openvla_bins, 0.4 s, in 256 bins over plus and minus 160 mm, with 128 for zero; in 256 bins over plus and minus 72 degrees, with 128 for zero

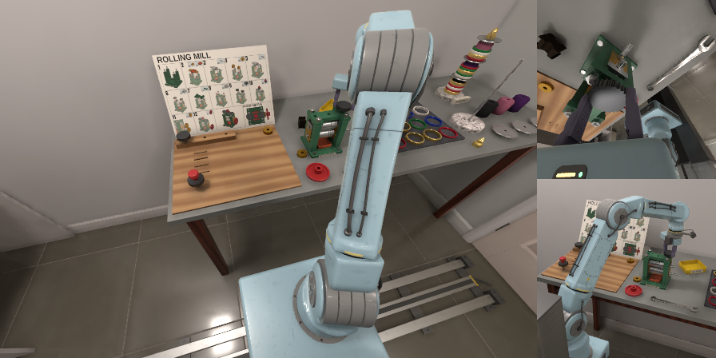R 280 -247 691, 0 63 78, 92 31 -25, 48. Base. Camera 557, 0 -63 -78

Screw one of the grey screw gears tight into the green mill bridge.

128 128 128 128 127 127 206 128 128 128
